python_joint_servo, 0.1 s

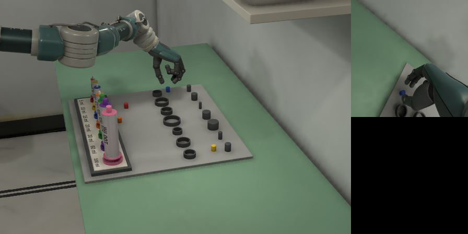R joints 79 -5 -95 63 48 -64 68, 624 210 51, 0 0 -100, 98 21 0, 24, tips 15 28 125, 24 66 126, 6 67 125, -10 40 66, -21 39 59. Torso joints 678. Camera 590 -1510 805, 3 89 -46, 100 -4 -2
arm.servo_j([1.386, -0.090, -1.650, 1.102, 0.837, -1.125, 1.179])
arm.gripper.move(0.024)
arm.move_thumb(0.015, 0.028, 0.125)
arm.move_index(0.024, 0.066, 0.126)
arm.move_middle(0.006, 0.067, 0.125)
arm.move_ring(-0.010, 0.040, 0.066)
arm.move_little(-0.021, 0.039, 0.059)
torso.move(0.678)

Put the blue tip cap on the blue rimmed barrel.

arm.servo_j([1.386, -0.087, -1.651, 1.105, 0.834, -1.123, 1.181])
